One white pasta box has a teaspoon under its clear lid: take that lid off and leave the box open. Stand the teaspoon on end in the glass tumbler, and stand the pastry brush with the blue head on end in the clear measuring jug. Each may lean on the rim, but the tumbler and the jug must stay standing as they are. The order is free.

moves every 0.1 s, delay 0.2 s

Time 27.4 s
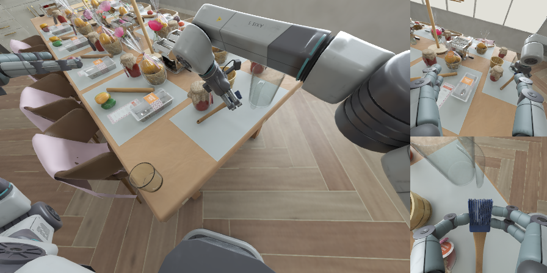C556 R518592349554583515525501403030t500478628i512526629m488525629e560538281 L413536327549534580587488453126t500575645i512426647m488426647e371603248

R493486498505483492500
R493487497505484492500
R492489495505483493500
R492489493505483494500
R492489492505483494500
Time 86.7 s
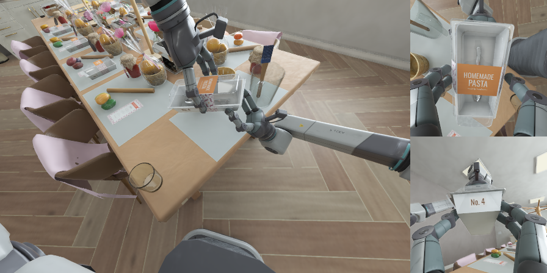C556 R511566319433427513521498598066t500458645i512543647m488539647e616569256 L495559322528596499479505402089t500554646i512448647m488447647e391503285

Lt500491500i500506500m500507500
Lt500493500
Lt500496500i500503500
L500499499
hold
L500499500t500494500i500504500
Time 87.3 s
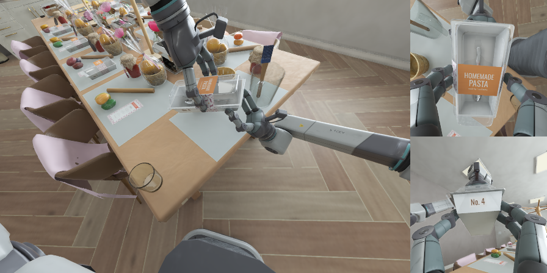C556 R511566319433427513521498598066t500458645i512543647m488539647e616569256 L495559322528596499479505402088t500553646i512448647m488447646e391503285

hold
hold
L501499499
hold
L500500499
L500499499
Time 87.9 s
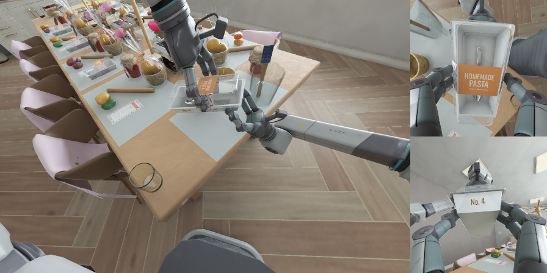C556 R511566319433427513521498598066t500458645i512543647m488540647e616569256 L495559322528596499479505402087t500553646i512449647m488448646e392503286

L500497499
L499494499
L498491499
L498488499
L498485499
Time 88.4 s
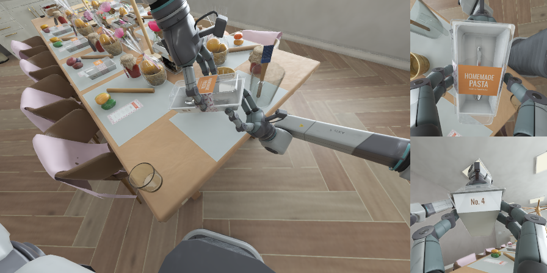C556 R511566319433427513521498598066t500458645i512543647m488539647e616569256 L495557322528596499479505402087t500552646i512449647m488448646e391502285

L498486499
L498489499
L499494499
hold
L500498499
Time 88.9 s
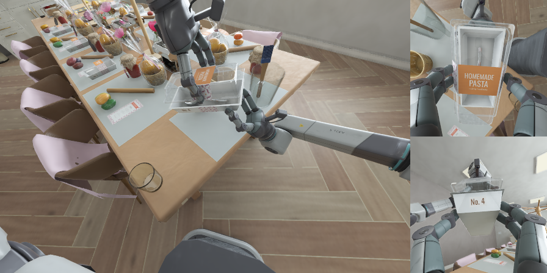C556 R511566319433427513521498598066t500458645i512543647m488539647e616569256 L494552322528596499479505402086t500552646i512449647m488448646e391501284

hold
hold
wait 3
L496499499500497500500
L491499500500495501500
L483498501500491502500
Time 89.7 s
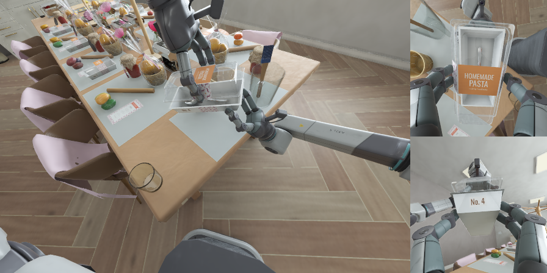C556 R511566319433427513521498598066t500458645i512543647m488539647e616569256 L494552322528596499479505402086t500552646i512449647m488448646e391501284

L476499501499488502500
L470499502498485502500e483507491
L466499503498482503500e483508490
L465499503498481504500e484507490
L465499503498481504500
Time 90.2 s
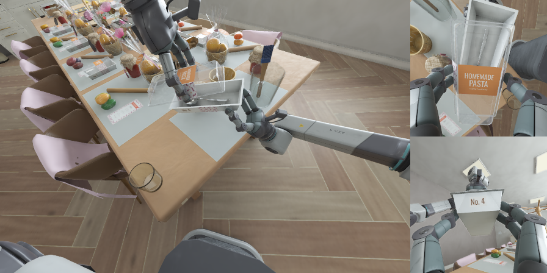C556 R511566319433427513521498598066t500458645i512543647m488539647e616569256 L482552324525597503501503400086t500552646i512449647m488448646e385502279

L465499503498481504500
L464500503498481504500
L465499503498482504500
R501498499501500501500 L465499503498481504500
R501498499501500502500 L465499503498481504500
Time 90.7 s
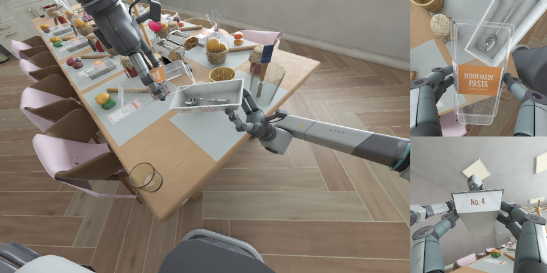C556 R511566319433427513521498598066t500458645i512543647m488539647e617569256 L463553326517598506535500406086t500552646i512449647m488448646e375507272

R500499499501500503500 L466501503499482504500
R500499499501500503500 L469507503499484504500
R500499499501500503500 L474515502499486503500
R500499499500500504500 L482527502499490502500
R500499499500499504500 L488537501499494502500
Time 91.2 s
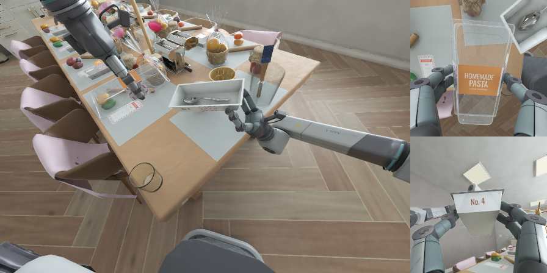C556 R511566319436424512521497598066t500458645i512543647m488539647e615571257 L445555328509599508563500423086t500552646i512449647m488448646e367512266

R501499499501499503500 L493546500
R501498498501500502500 L496550499e493522505
R501498498501500502500 L497553498e494522505
L497553499
L497552499
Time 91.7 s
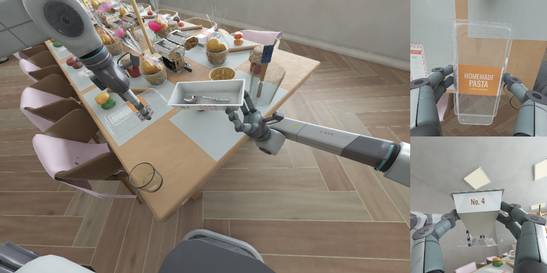C556 R511566319440421511521497598066t500458645i512543647m488539647e613573257 L439579329506600507569501428086t500552646i512449647m488448646e362522266

L497548499
L498543499
L498537499
R500499499 L499526499
L500517498t500495500i500503500
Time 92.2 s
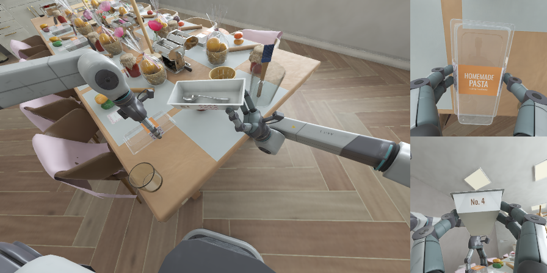C556 R511565319440420510521497598066t500458645i512543647m488539647e613574257 L438605329506600507569501428086t500552646i512449647m488448646e361530267

L500509498t500498500i500501500m500501500
L500505499t500501500i500499500m500499500
Lt500501500i500498500m500498500
Lt500502500i500498500m500498500
Lt500505500i500494500m500495500
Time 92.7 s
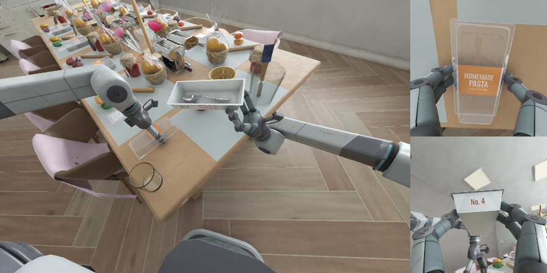C556 R511565319440420510521497598066t500458645i512543647m488539647e613574258 L437613329506600507569501428088t500553646i512448647m488447646e362531269

L501496498t500507500i500492500m500493500
L501492498t500506500i500494500
L500486498
L500476499500501499500
L501466499501503498500
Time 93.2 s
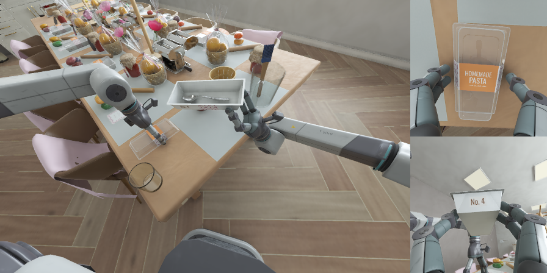C556 R511566319440420510521497598066t500458645i512543647m488539647e613574257 L437610329506600507569501428103t500560646i512441647m488440647e361530268

L501458498501506498500
L502451498501508497500
L503446499502511496500
L503444498502514495500
L503442498502515495500e500494498
